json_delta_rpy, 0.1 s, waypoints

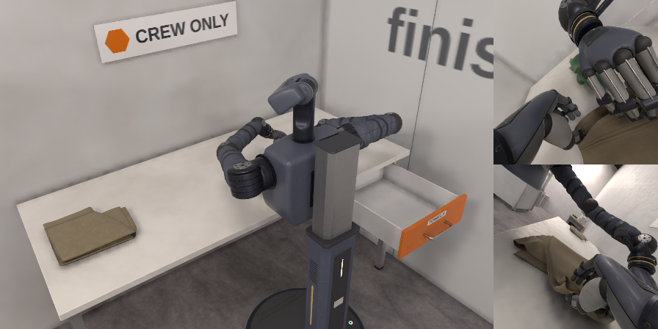R 402 -257 844, 4 42 -90, 9 90 43, 25, tips 15 26 125, 21 66 126, 4 66 126, -13 67 121, -28 68 109. L 528 -283 840, 1 -13 -99, -4 99 -13, 23, tips 15 -28 124, 21 -66 125, 4 -66 125, -13 -66 121, -28 -68 109. Base. Camera -930 855 1877, 72 -46 -51, -56 -83 -4

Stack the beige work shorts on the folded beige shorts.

{"right": {"position": {"x": -0.6, "y": -2.9, "z": 1.0}, "rotation": {"roll": -0.7, "pitch": 0.3, "yaw": 0.0}, "grip": 0.32, "thumb": {"thumb_x": 0.0, "thumb_y": -2.9, "thumb_z": 0.0}, "index": {"index_x": 0.6, "index_y": 2.9, "index_z": -0.3}, "middle": {"middle_x": 0.0, "middle_y": 4.2, "middle_z": -0.1}, "ring": {"ring_x": 0.0, "ring_y": 3.0, "ring_z": 0.0}, "little": {"little_x": 0.0, "little_y": 3.6, "little_z": -0.1}}, "left": {"position": {"x": 0.4, "y": -2.7, "z": 0.8}, "rotation": {"roll": -1.1, "pitch": -0.2, "yaw": 0.0}, "grip": 0.32, "thumb": {"thumb_x": 0.1, "thumb_y": 4.4, "thumb_z": 0.1}, "index": {"index_x": 0.0, "index_y": -4.1, "index_z": 0.0}, "middle": {"middle_x": 0.0, "middle_y": -4.0, "middle_z": 0.2}, "ring": {"ring_x": 0.0, "ring_y": -4.1, "ring_z": 0.0}, "little": {"little_x": 0.0, "little_y": -4.2, "little_z": 0.0}}, "base": {"forward": -0.2, "left": 0.0, "turn_left": 0.0}}
